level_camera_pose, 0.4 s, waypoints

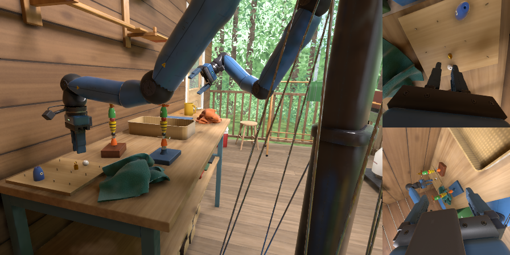R 25 41 1131, -69 62 -38, 47 78 42, 94. L -396 258 713, -1 100 -2, -74 1 68, 26. Base. Camera 348, 0 24 97, 100 -2 0
R506510533431562462547578542094 L401564428499600498426501568026 B500500500

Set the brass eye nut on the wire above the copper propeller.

L397567427500600500422500563025
